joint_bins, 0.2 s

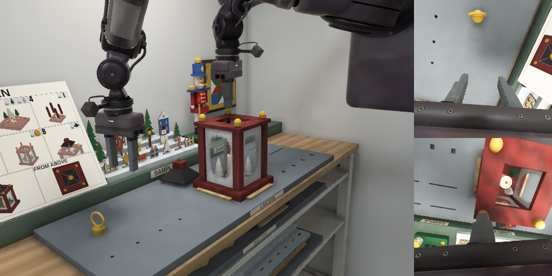R joints 118 15 -118 90 -69 26 149, 505 -51 234, 1 1 -100, -26 96 0, 0. L joints 106 36 -126 77 -66 18 52, 566 275 134, 0 0 -100, 98 19 0, 52. Torso joints 719. Base. Camera -83 719 391, 64 -73 -26, -76 -65 -3

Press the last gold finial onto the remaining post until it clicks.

129 128 129 128 127 129 127 0 128 128 128 128 128 128 128 120 128 128 128 128
